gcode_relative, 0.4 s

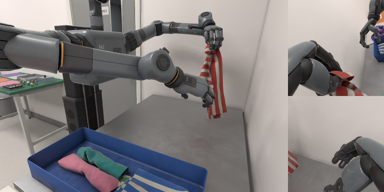R 564 -76 1075, -7 68 -73, 99 15 5, 48, tips 16 14 124, 26 79 125, 6 80 125, -15 80 121. L 562 240 1232, 17 -31 -94, -47 81 -35, 0, tips 18 -43 121, 25 -59 124, 6 -58 124, -13 -53 121. Base. Camera 657 -636 1260, -45 83 -32, 88 48 0

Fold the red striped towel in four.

T1 G91 G1 X3.3 Y3.2 Z6.6 A4.2 B1.5 C-3.0 S37.7
T1 M100 (thumb) 0.4 8.0 -1.0
T1 M100 (index) -0.2 -5.8 -0.5
T1 M100 (middle) 0.0 -3.2 -0.5
T1 M100 (ring) 0.2 -2.9 0.0
T2 G91 G1 X2.1 Y-36.2 Z26.5 A-1.1 B-0.6 C0.0 S0.2
